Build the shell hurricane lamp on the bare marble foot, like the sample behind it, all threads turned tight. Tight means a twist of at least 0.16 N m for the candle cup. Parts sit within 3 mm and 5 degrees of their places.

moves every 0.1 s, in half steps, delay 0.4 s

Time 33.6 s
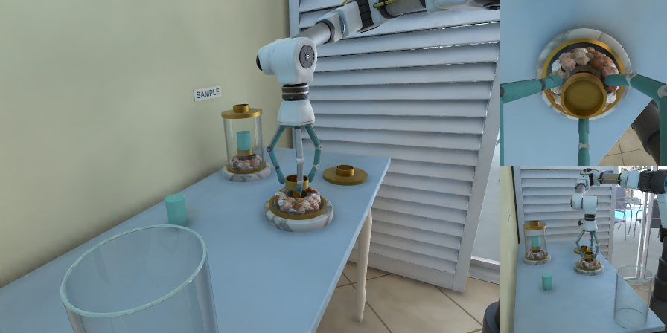C520 R520574413500600500590500457065t500461699i534519699m466520699e581471472

R500496498500354500500e504500500
R500496498500356500500
R500496498500356500500e502494500
R500498498500356500500
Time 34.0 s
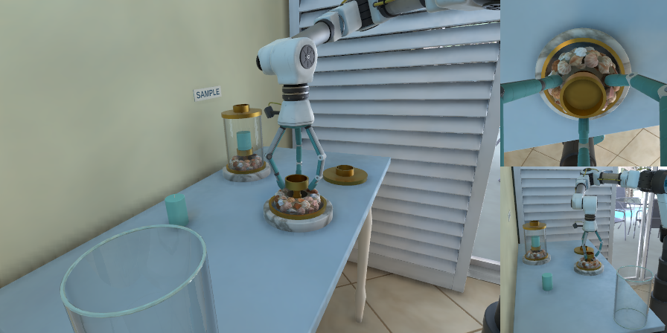C520 R520574413500600500593500537065t500461699i534519699m466520699e580471471

R502498498500356500500
R502498498500356500500e504498502
R502498498500356500500
R502498496500356500500
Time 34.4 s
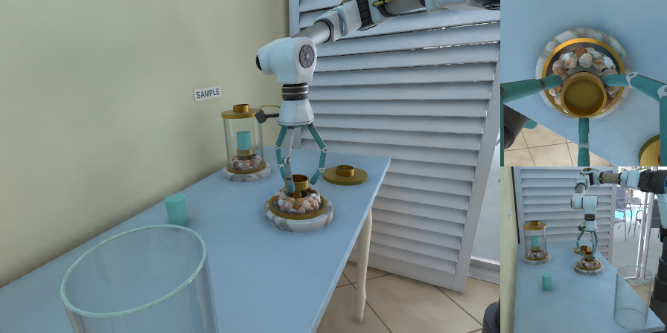C520 R520573413500600500534500594065t500461699i534519699m466520699e580470471

R500498496500356500500
R500498498500356500500
R500498498500354500500
R502498498500354500500
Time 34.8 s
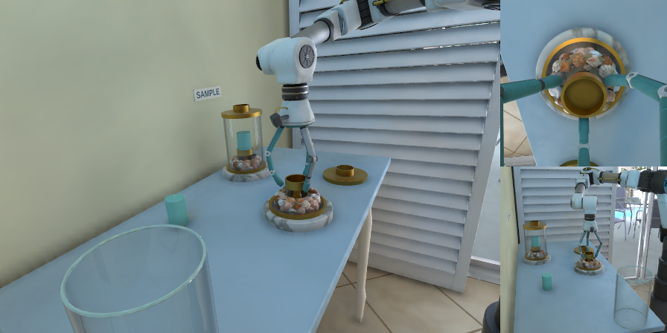C520 R520574413500600500453500589065t500461699i534519699m466520699e580470471

R502498498500362500500
R502498498500402500500
hold
hold
